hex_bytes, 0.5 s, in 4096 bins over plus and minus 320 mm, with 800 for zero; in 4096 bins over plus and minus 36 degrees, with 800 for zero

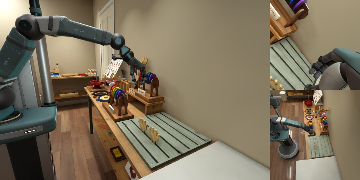R 26 145 700, 10 98 -18, 87 0 49, 24, tips 15 28 124, 24 66 125, 6 67 125. Base. Camera 1254, 1 26 97, 100 -3 0

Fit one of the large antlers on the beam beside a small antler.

85787AA518117FB820C06800800800800800800800800800800800800
